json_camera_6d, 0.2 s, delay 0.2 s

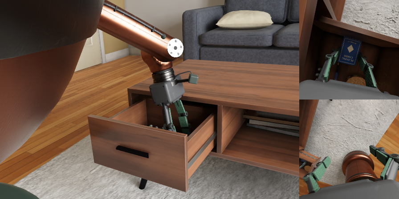R 290 -43 234, 6 94 33, 23 31 -92, 138. L 94 114 856, 28 94 20, -52 32 -79, 65. Camera 713, -6 -94 -33
{"right": {"position": [0.290, -0.043, 0.234], "rotation": [0.972, -0.132, 0.194, 0.227, 0.313, -0.922], "gripper": 0.138}, "left": {"position": [0.094, 0.114, 0.856], "rotation": [0.805, -0.116, -0.582, -0.523, 0.323, -0.789], "gripper": 0.065}}

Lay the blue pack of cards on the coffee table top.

{"right": {"position": [0.290, -0.043, 0.233], "rotation": [0.972, -0.132, 0.194, 0.227, 0.312, -0.923], "gripper": 0.138}, "left": {"position": [0.078, 0.021, 0.831], "rotation": [0.886, -0.181, -0.427, -0.353, 0.336, -0.873], "gripper": 0.052}}
